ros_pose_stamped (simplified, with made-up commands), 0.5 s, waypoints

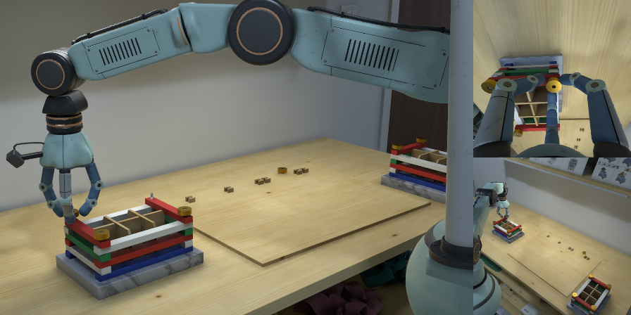R 546 429 112, 0 -1 -100, 83 -56 1, 29, tips 0 -23 146, 19 12 146, -19 11 146. Base. Camera -402 884 514, 71 -64 -28, -66 -75 1
pose: {position: {x: 0.5457, y: 0.4291, z: 0.1123}, orientation: {x: 0.882, y: 0.471, z: -0.003, w: 0.005}}
gripper: {position: 0.0285}
thumb: {thumb_x: 0.0000, thumb_y: -0.0226, thumb_z: 0.1458}
index: {index_x: 0.0191, index_y: 0.0119, index_z: 0.1457}
middle: {middle_x: -0.0188, middle_y: 0.0107, middle_z: 0.1456}
base: {forward: 0.0000, left: 0.0000, turn_left: 0.000}

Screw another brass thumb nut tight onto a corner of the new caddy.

pose: {position: {x: 0.5457, y: 0.4291, z: 0.1120}, orientation: {x: 0.467, y: 0.884, z: -0.006, w: 0.003}}
gripper: {position: 0.0269}
thumb: {thumb_x: 0.0000, thumb_y: -0.0224, thumb_z: 0.1457}
index: {index_x: 0.0184, index_y: 0.0111, index_z: 0.1453}
middle: {middle_x: -0.0189, middle_y: 0.0108, middle_z: 0.1455}
base: {forward: 0.0000, left: -0.0003, turn_left: 0.000}
